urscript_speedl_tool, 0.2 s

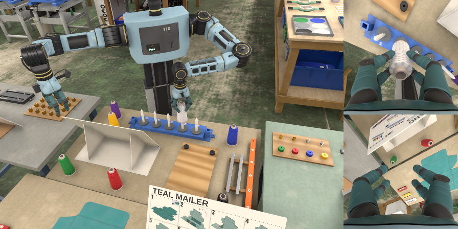R -489 558 759, 0 100 0, 69 0 -73, 49, tips 19 -33 131, 19 33 131, -19 33 131, -19 -33 131. L -2 788 998, 0 100 1, -98 0 -17, 21, tips 19 19 130, 19 -19 131, -19 -19 130, -19 19 130. Base. Camera 968, -4 64 77, 100 7 0

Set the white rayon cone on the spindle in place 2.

speedl(in_tool([0.000, 0.000, 0.000, 0.00, 0.00, 0.00]), a=5) # right
rq_move(142) # right
set_thumb([0.000, 0.000, 0.000]) # right
set_index([0.000, 0.000, 0.000]) # right
set_middle([0.000, 0.000, 0.000]) # right
set_ring([0.000, 0.000, 0.000]) # right
speedl(in_tool([0.003, 0.003, 0.136, 0.00, 0.00, 0.00]), a=5) # left
rq_move(240) # left
set_thumb([0.000, 0.000, 0.000]) # left
set_index([0.000, 0.000, 0.000]) # left
set_middle([0.000, 0.000, 0.000]) # left
set_ring([0.000, 0.000, 0.000]) # left
set_base([0.000, 0.000, 0.00])
